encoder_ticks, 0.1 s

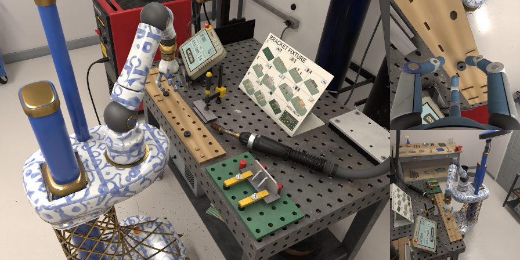R joints -25 34 27 103 -19 48 -62, 383 326 94, -1 -1 -100, -53 85 0, 47, tips 0 -31 146, 27 16 147, -27 16 147. Torso joints 570. Base. Camera -161 -922 1031, 36 66 -66, 88 -47 0
1767,2436,2351,3224,1828,2592,1347,47,0,-31,146,27,16,147,-27,16,147,570,0,0,2048

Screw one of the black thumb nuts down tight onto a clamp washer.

1719,2490,2347,3157,1810,2604,1365,46,0,-31,147,27,15,147,-27,15,147,570,0,0,2048
